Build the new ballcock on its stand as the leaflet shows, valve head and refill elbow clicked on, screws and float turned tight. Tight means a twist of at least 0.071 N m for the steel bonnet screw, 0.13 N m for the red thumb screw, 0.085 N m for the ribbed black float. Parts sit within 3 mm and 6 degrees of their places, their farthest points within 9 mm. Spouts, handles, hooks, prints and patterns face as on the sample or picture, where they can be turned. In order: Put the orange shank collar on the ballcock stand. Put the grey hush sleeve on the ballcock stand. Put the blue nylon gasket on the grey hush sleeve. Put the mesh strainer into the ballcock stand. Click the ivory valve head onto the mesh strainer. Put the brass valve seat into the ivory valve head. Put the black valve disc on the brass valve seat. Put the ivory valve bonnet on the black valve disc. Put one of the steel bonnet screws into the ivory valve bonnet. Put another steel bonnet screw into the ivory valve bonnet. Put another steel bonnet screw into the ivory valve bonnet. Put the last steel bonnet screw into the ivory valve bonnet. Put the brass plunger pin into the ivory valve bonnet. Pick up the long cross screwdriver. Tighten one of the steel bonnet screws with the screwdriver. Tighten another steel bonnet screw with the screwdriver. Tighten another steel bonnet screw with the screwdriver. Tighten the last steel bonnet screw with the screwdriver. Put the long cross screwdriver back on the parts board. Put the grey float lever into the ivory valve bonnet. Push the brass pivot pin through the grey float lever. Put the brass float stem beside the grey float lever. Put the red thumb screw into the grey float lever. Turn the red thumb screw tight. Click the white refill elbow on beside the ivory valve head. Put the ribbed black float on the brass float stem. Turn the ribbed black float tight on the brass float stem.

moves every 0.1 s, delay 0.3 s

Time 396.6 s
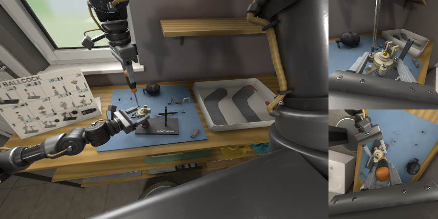C549 R469561346501600500432501573028e527480309 L477606342569522569570500429072e369589270 E484550

hold
hold
hold
hold
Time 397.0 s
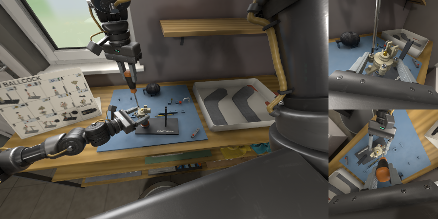C549 R469561346501600499405501530028e527479308 L477607342569522569570500429072e369589270 E484550

R500501501
R500502501501503500500
R500503501501508500500
R500503500500520500500
R500504500500537500500
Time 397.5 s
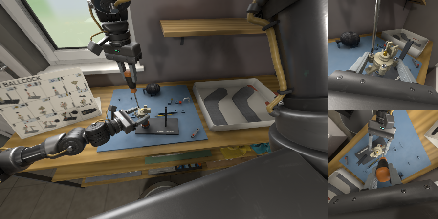C549 R469562346501600500405501532028e527479309 L477607342569522569570500429072e369589270 E484550

R500503501501549500500
R500502501501553500500
R500502501501554500500
R500502501501554500500
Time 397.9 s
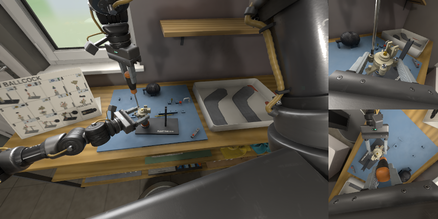C549 R469563346501600500423501564028e527481311 L477607342570522569570500429072e369589270 E484550

R500502501501554500500
R500502501501553500500
R500502501501554500500
R500501501501554500500
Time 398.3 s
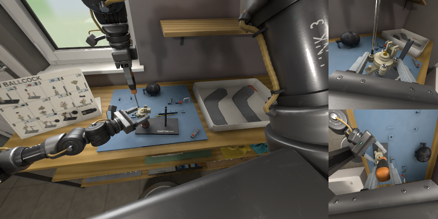C549 R469563346501600500488500599028e527484315 L477607342570522569570500429072e369589270 E484550

R500502501501554500500
R500502501501554500500
R500502500501554500500
R500501501501553500500
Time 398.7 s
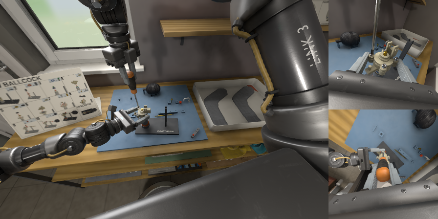C549 R469563346501600500568499573028e527489320 L477607342570522569570500429072e369589270 E484550

R500502501501554500500
R500502501501554500500
R500502501501554499500
R500501501501554499500
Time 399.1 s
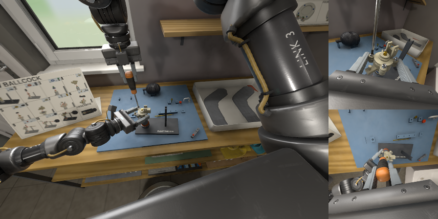C549 R469563346502600500599498516028e526492323 L477607342570522569570500429072e369589270 E484550

R500502500501554499500
R500502500501554500500
R500502500501553500500
R500502501501553499500
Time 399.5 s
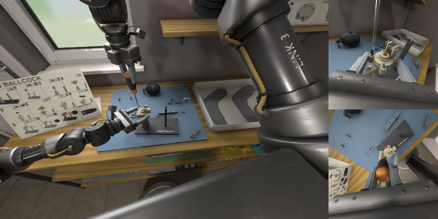C549 R469563346502600500582498442028e526494324 L477607342570522569570500429072e369589270 E484550

R500502501501554499500
R500502501501553499500
R500503500501554500500
R500503500501545500500
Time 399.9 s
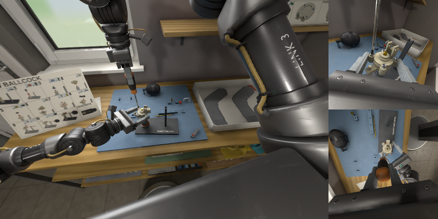C549 R469563346502600499510499401028e526494324 L477607342570522569570500429072e369589270 E484550

R500503501500526500500
hold
hold
hold
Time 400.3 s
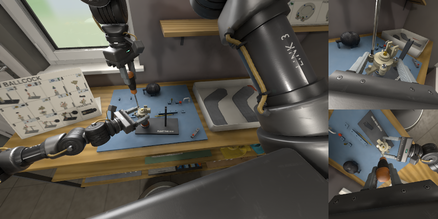C549 R469563346501600499453500412028e526494324 L477607342570522569570500429072e369589270 E484550

R500498500
R500496500500496500500e499492493
R499496500500477500500e499483485
R500497500500456500500e500481483
R500499500500444500500
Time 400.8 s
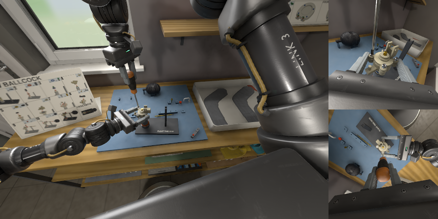C549 R469562346501600499451499413028e526494324 L477607342569522569570500429072e369589270 E484550

R500500501499442500500
R500500501499443500500e500488488
R500499500499443500500
R500499500500443500500
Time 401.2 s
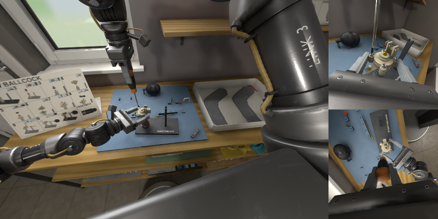C549 R469562346502600499510499401028e526488318 L477607342570522569570500429072e369589271 E484550

R500500500500443501500
R500500501499443501500
R500500501499444500500
R500499500499443500500e499495492
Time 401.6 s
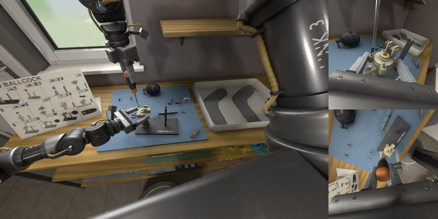C549 R469562346502600501586498449028e526483313 L477607342570522569570500429072e369589270 E484550

R500500500499442500500e500498497
R500500500499443500500e501499500
R500500501500444500500e501500501
R500500500499443500500
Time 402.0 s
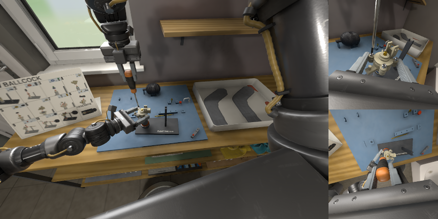C549 R469562346502600500598498517028e526480310 L477606342570522569570500429072e369589270 E484550

R500499500499443500500e501499499
R500499500499442500500e502500501
R500500500499442500500e502501503
R500500500499443500500e501500501
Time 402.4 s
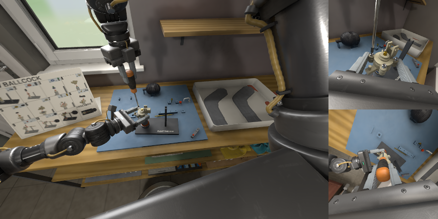C549 R469562346502600501547498588028e526480309 L477607342570522568570500429072e369589270 E484550

R499500500499443500500e501500501
R499500500499442500500e500500500
R500500500499443500500e500499499
R500500500499443500500e500499499
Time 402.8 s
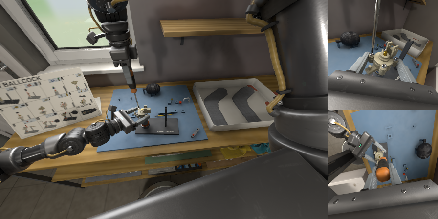C549 R469562346501600501467500594028e527480310 L477607342570522568570500429072e369589270 E484550

R500500500499446500500
R500500501499465500500
R500499500500486500500
hold
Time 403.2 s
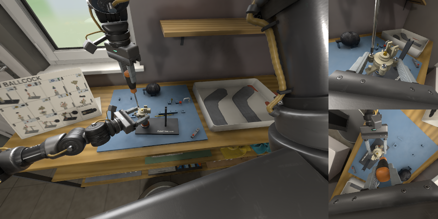C549 R469562346500600500413500550028e527480310 L477607342570522568570500429072e369589270 E484550

R500500500
R500500500500500500500
hold
R501501499
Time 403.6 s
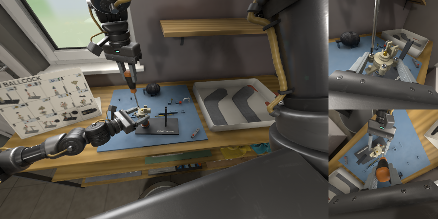C549 R469562346501600500405501530028e527479308 L477607342570522568570500429072e369589270 E484550

R501502499500503500500
R500504500500508500500
R500504500500521500500
R500504500500538500500
R500503500500549500500
R500503500500553500500
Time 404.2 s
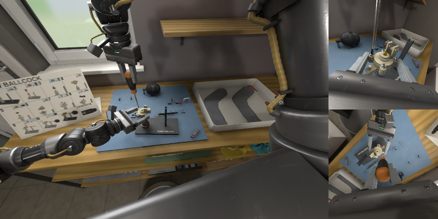C549 R469563345501600500407501538028e527480310 L477607342570522568570500429072e369589270 E484550

R500503501500554500500
R500503501500553500500
R500502500500554500500
R500502500500554500500
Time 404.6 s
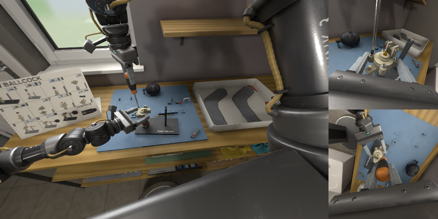C549 R469563345501600500444500583028e528482313 L477607342570522568570500429072e369589270 E484550

R500502500500554500500
R501502500500554500500
R501502500500554500500
R500502500500554500500
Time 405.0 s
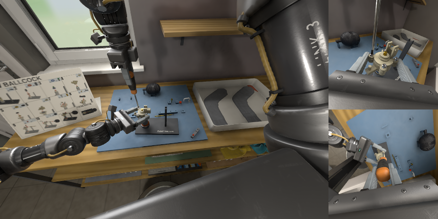C549 R469563345501600501516499599028e528486317 L477607342570522568570500429072e369589270 E484550

R500502500500554500500
R500502500500554500500
R500502500500554500500
R500502500500554500500
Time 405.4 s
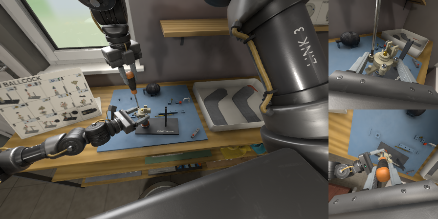C549 R469563346501600501581499559028e527490321 L477607342570522568570500429072e369589270 E484550

R500502500500554500500
R500502500500554500500
R500502500500554500500
R500503500500555500500
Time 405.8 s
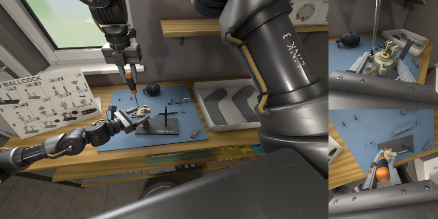C549 R469563345501600500597499478028e527494324 L477607342569522568570500429072e369589270 E484550

R500503500500554500500
R499503500500554500500
R499502500500554499500
R499502500500554499500
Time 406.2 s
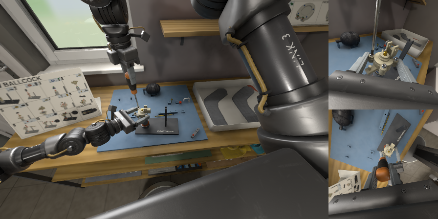C549 R469563346501600500562499422028e527494325 L477607342569522568570500429072e369589270 E484550

R500503500501554500500
R500503500501546500500
R500503501500526500500
hold
